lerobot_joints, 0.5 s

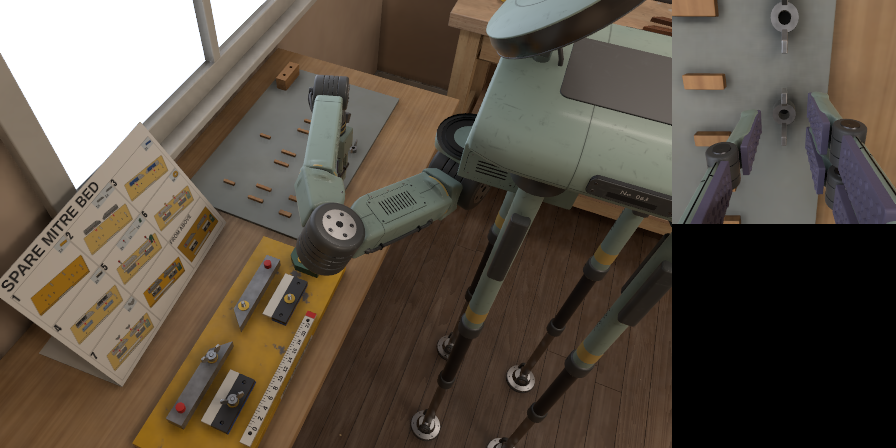R joints -70 103 74 140 70 90 19, 523 -14 49, 0 0 -100, -100 2 0, 32. Torso joints 596. Base. Camera 160 802 1007, 24 -57 -79, -92 -40 1
{"j1.pos": -70.0, "j2.pos": 102.7, "j3.pos": 74.4, "j4.pos": 139.9, "j5.pos": 70.1, "j6.pos": 90.2, "j7.pos": 19.2, "grip.pos": 27, "t1.pos": 596.0, "forward.pos": 0.0, "left.pos": 0.0, "turn_left.pos": 0.0}

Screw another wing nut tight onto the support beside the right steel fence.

{"j1.pos": -69.8, "j2.pos": 101.7, "j3.pos": 77.7, "j4.pos": 140.9, "j5.pos": 73.3, "j6.pos": 88.6, "j7.pos": 18.7, "grip.pos": 0, "t1.pos": 596.0, "forward.pos": 0.0, "left.pos": 0.0, "turn_left.pos": 0.0}
